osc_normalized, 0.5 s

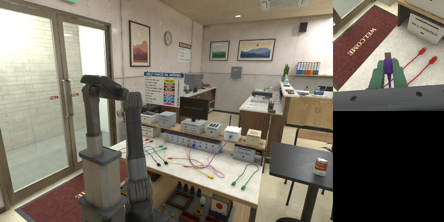R 509 442 195, 53 48 -70, 67 -74 0, 14. Base. Camera -555 -516 656, 83 50 -24, 51 -86 2

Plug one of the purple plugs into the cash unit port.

[-0.089, -0.337, 0.677, 0.093, -0.112, -0.225, 1.00, 0.000, 0.000, 0.000]
